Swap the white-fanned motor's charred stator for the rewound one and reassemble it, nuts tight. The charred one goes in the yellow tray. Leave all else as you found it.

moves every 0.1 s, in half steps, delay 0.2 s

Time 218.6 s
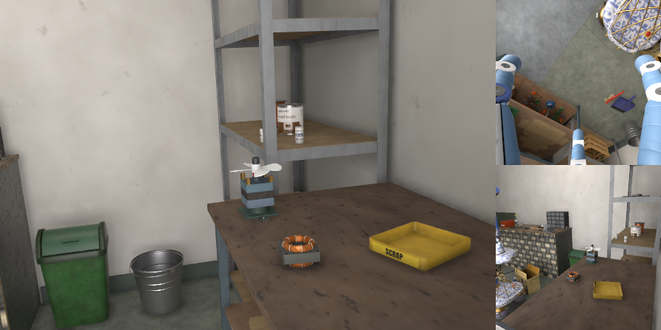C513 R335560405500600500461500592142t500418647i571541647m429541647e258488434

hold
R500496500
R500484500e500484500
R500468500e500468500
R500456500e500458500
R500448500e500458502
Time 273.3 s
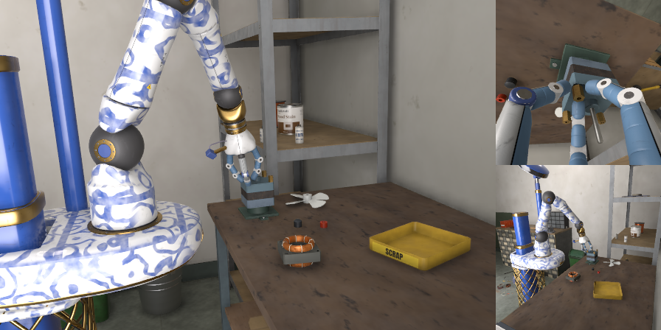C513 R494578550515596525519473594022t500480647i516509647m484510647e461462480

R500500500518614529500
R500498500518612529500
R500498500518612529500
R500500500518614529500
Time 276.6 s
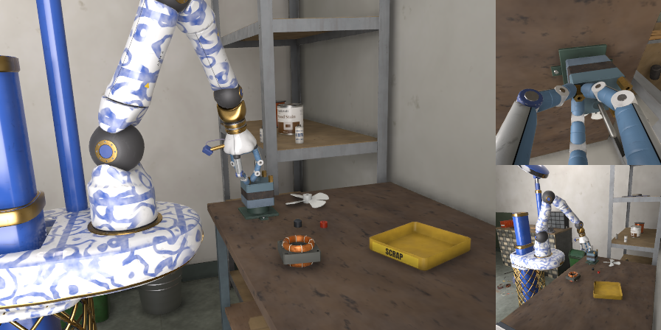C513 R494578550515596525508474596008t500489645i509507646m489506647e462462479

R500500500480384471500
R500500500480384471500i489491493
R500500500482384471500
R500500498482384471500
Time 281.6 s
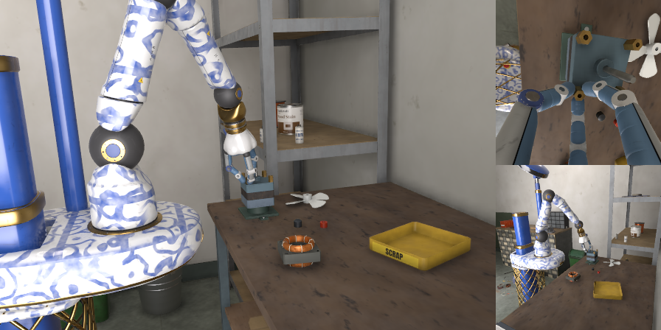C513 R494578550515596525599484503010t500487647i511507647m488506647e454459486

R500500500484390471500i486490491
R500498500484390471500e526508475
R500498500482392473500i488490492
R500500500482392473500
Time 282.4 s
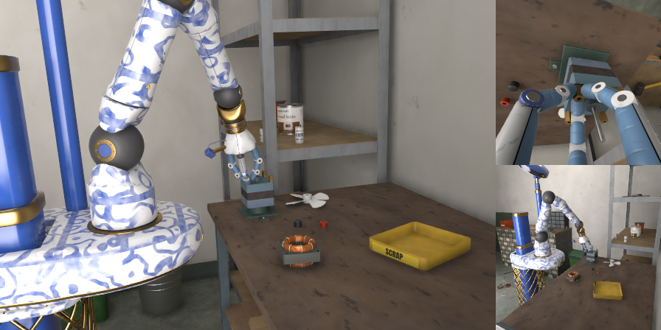C513 R494578550515596525482478596008t500489647i509507646m488506647e465463477

R500498500482390471500i490490494m516494491
R500500500484390471500
R500500500484392471500e543532468
R500500500482392471500
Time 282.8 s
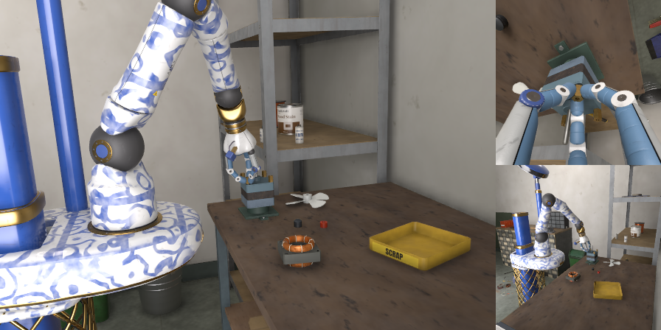C513 R494578550515596525416499554008t500488647i509506646m488505647e473469470

R500500500482392473500
R500500500482390473500
R500500500484390471500i491492495m516495491
R500500500484390471500
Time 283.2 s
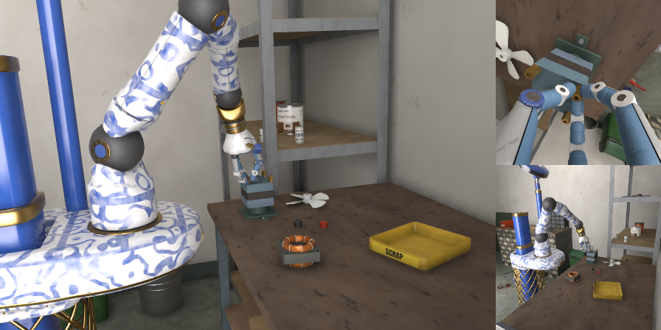C513 R494577550515596524405521477008t500488647i509506646m488505646e482476464

R500500500484390471500
R502498500484398473500e531536484
R502496500488434484500t499513493i488492493m512493493
R502492500
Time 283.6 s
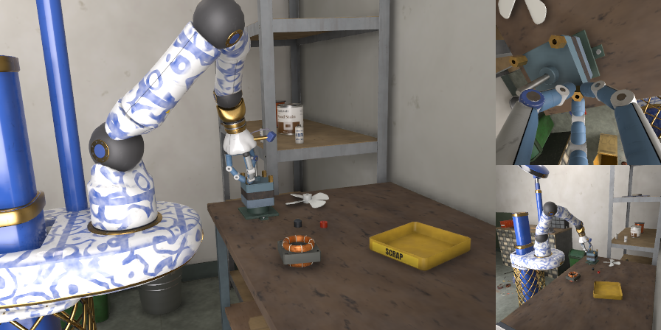C513 R494577550515596525456529415008t500488647i511505647m490506645e488483460

hold
hold
hold
R500488502
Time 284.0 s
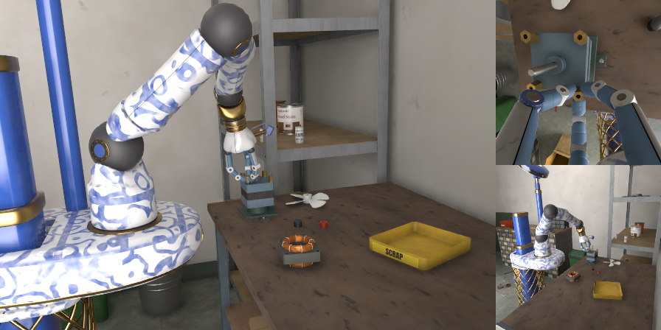C513 R494576550515596525476528407008t500488647i511505647m490506645e489485459

R500472500
R500452500t500510495i489494494m510493495
R503436496502504500500
R516442486501524506500t500511494i488493493m510492493
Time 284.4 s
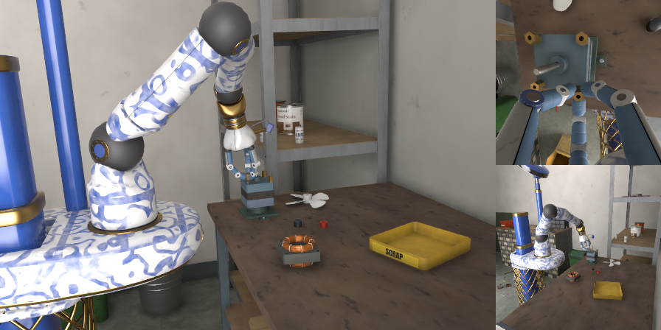C513 R494572550515596525475528407008t500488647i511505647m490506645e487483458

R531462468502550516500t500512493i487492492m512491492
R547498454501574522500t500512494
R557530443501592524500
R561546440501598524500
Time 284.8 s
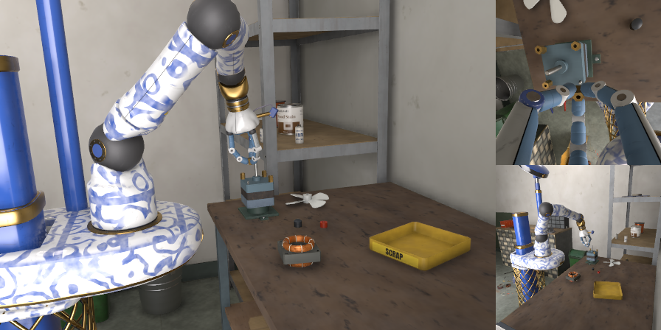C513 R499562546513596523451526417008t500488646i510506647m489506646e482480453

R563548438501600522500
R562548436497602520500e501500504
R561548438495602520500e507504509
R561550438496602516500e510504516
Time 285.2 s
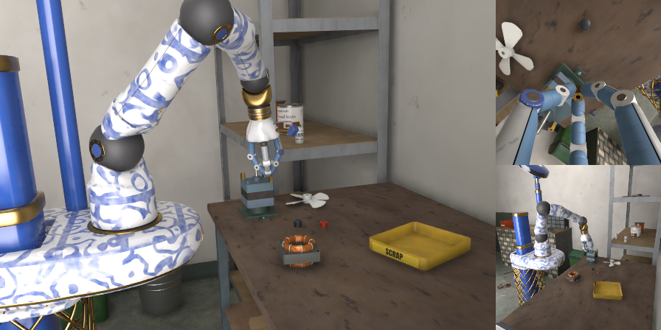C513 R512572532509599515405513471008t500488647i510506647m489506646e481479452

R563548440494600513500e514506518
R561550440492600511500e521512521
R559554442491596509500e527520520
R545564454491576505500
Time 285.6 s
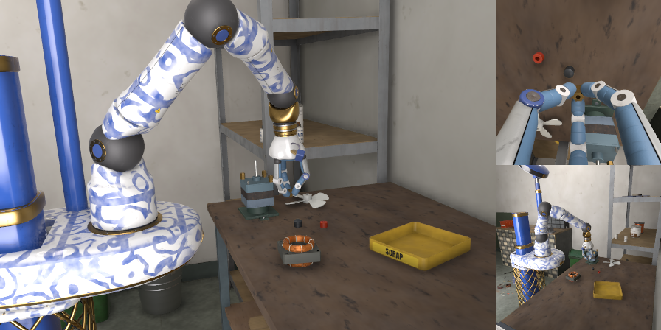C513 R525583519503600506410500543008t500488647i510506647m489506646e485482455

R531572468493554503500
R516566484496528501500
R507550495498510500500
R500532500
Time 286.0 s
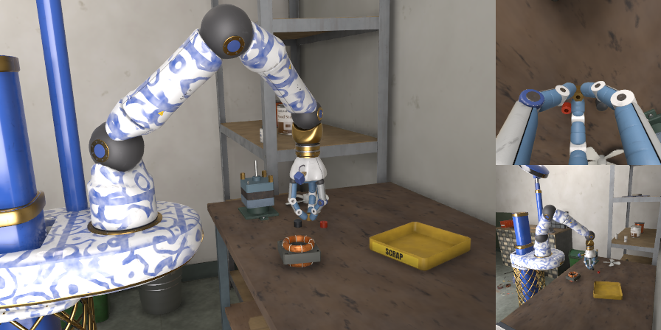C513 R534597510499600500442499582008t500488647i510506647m489506646e492488459

R498518500t500511494i489494494m510493494
R500508500t500509496i491495496m508494496
hold
hold
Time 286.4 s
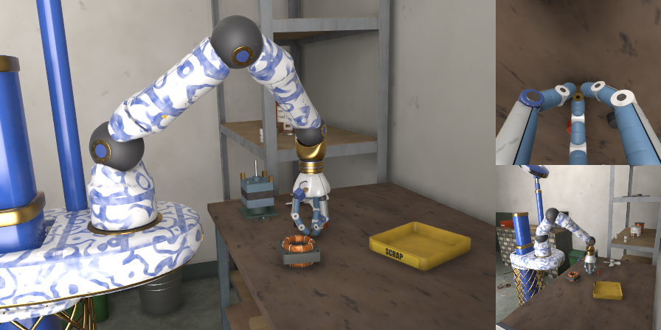C513 R534604510500600500444500583008t500488647i510506647m489506646e494490460

R500500500500502500500t500505498i495497498m504497498
Rt500500499i500500499m501500500
Rt500499500i501500500m499500500
Rt500498500i502501500m499501500
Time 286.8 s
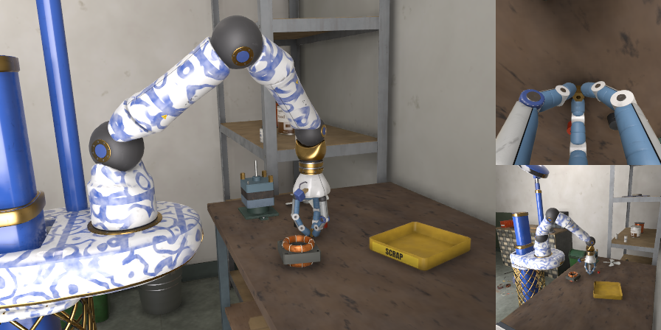C513 R534603510500600500444500583009t500488647i510507647m489506646e493490460

Rt500498500i502501500m498501500
R500498500t500497499i502501499m498501499
R500488500t500494500i505503500m495503500
R500472500500502500500t500495500i505502500m496502500
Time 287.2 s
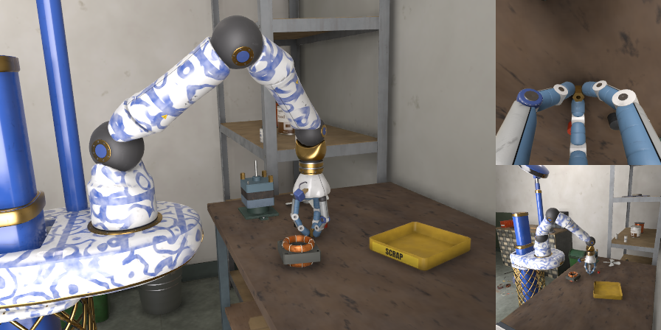C513 R534604510500600500444500583013t500486647i512508647m487507647e494490460

R498448502500506500500i504502500
R497430506500514500500m499501500
R491422519501544504500
R485426534503578507500e468460524
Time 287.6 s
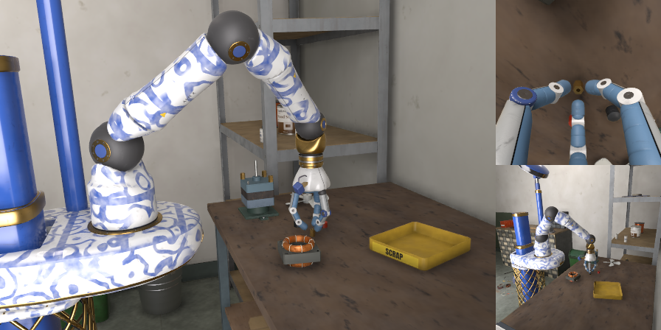C513 R534596510500600500447500585023t500480647i517510647m483509646e489485460

R480442544503598508500e475466533
R477458545501604510500e480474540
R479468546499606510500e484478542
R481470546498606512500
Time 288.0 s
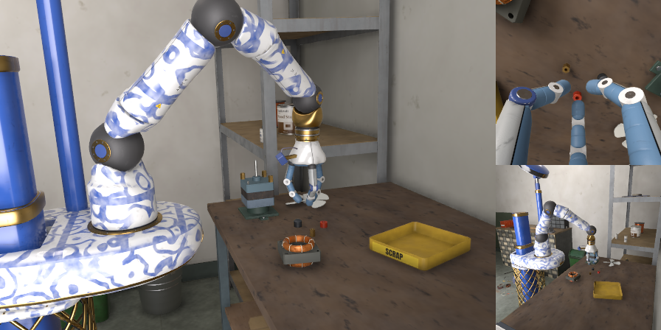C513 R530582517496600503501498600024t500480647i517510647m483510646e483477466

R480470544496606512500
R480472544496606514500
R479472546494606513500
R480472544492604515500
